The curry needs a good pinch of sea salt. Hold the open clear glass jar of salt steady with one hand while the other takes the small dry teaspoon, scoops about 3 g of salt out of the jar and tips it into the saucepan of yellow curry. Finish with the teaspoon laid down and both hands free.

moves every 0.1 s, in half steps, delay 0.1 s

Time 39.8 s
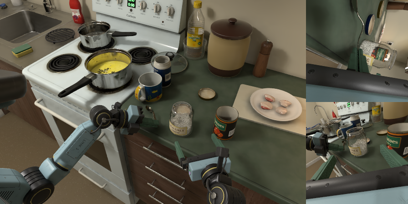C543 R524654371478514597598500522110e508678257 L496675405586546522547412500001e397675346

L498500501501500502500
hold
L500498500500500500523
hold
hold
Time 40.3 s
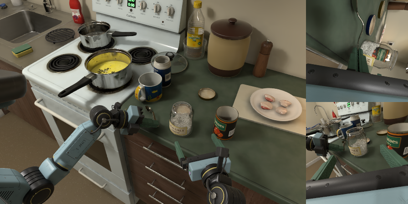C543 R524654371478514597598500522110e508678257 L496675405586547522548412499004e397675346

hold
hold
L493502499
L485498496
L474488493
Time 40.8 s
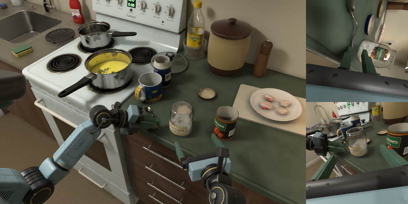C543 R524654371478514597598500522110e508678257 L495674405586546522547412499024e397676346

L466476490
L459464489
L456454488
L456438488
L456426488
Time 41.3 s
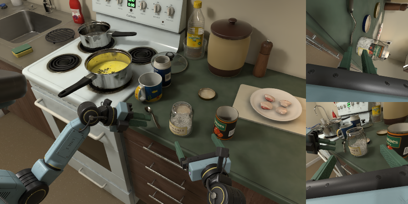C543 R524654371478514597597500522110e508678257 L485665402586546522548412500024e391677347

L456420488
L461424488
L471444492
L482464496
L492484497
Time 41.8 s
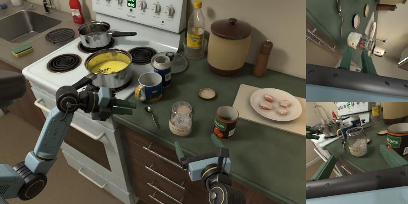C543 R524654371478514597598500522110e508678257 L475647399586546523548412500024e390674352

hold
hold
hold
hold
hold
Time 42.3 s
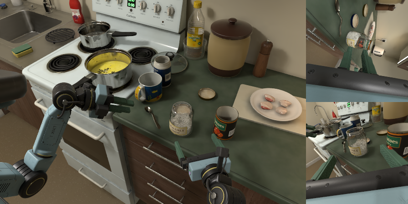C543 R524654371478514597598500522110e508678257 L475645399586546522548412500024e390674353

hold
hold
hold
hold
hold
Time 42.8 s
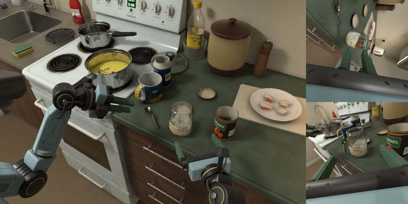C543 R524654371478514597598500522110e508678257 L475645399586546522548412500024e390674353

hold
hold
hold
hold
hold
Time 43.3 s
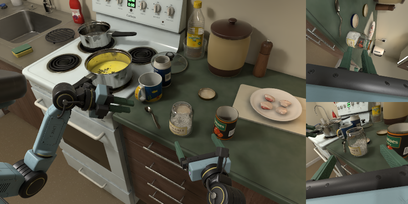C543 R524654371478514597598500522110e508678257 L475645399586546522548412500024e390674353

done
